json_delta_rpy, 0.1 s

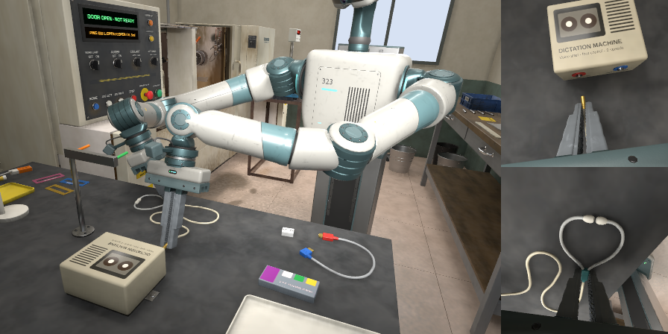R 548 -322 16, -19 37 -91, -89 -45 1, 13. L 711 -171 33, 31 6 -95, 20 -98 0, 6. Base. Camera 1135 270 442, -80 -47 -36, -52 85 5

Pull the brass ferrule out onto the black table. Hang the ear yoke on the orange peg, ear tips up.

{"right": {"grip": 0.00}, "left": {"position": {"x": -1.4, "y": -0.3, "z": -4.3}, "grip": 0.00}}
